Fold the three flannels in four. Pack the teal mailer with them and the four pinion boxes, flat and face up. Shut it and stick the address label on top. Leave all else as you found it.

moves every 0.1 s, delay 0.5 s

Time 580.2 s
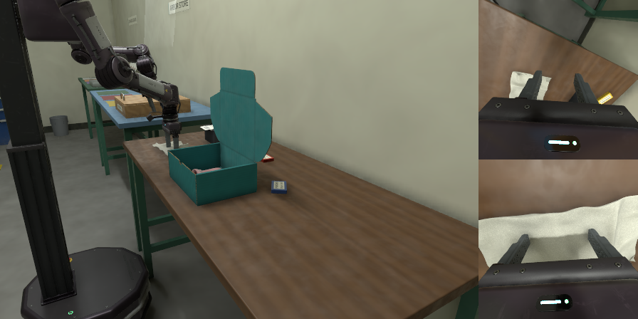C520 R426613594500600500452500587102e398524519 L402578650521597511563478574055e313510657

R506484501
R505485501500500500492
R504487501
R503490500
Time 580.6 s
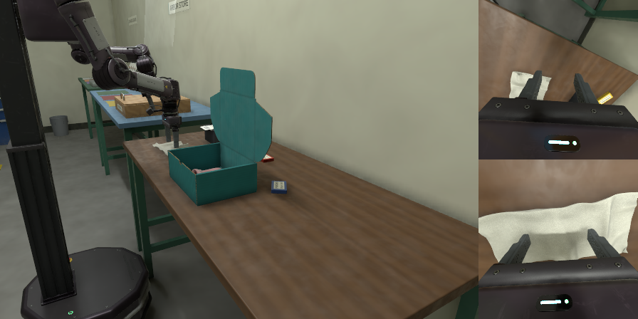C520 R427606594500600500451500587092e397525518 L402578649521597511563478574055e313510657

R502494499
hold
hold
R499500499
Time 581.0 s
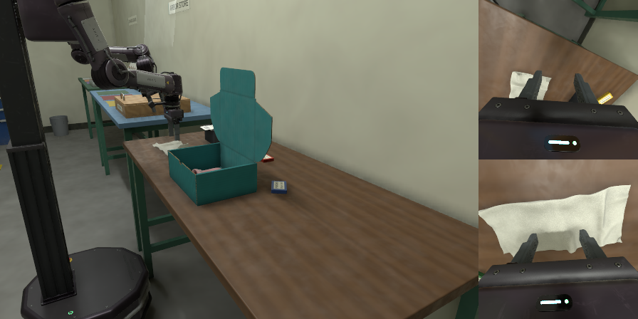C520 R429599595500600500451500587070e395525520 L402578650521597511563478574055e313510657

hold
R499504499
R499509499500499500500
R500513499500498500500
R500515499501498500500
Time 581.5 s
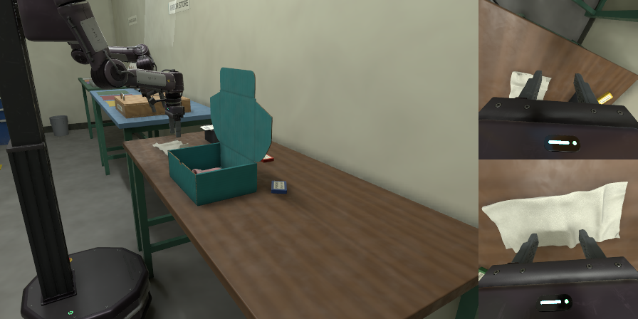C520 R430596596500600500451500587070e394525521 L402578650521597511563478574055e313510657

R499517499501498500500
R499518499
R499516499500499500500
R499513499500499500500
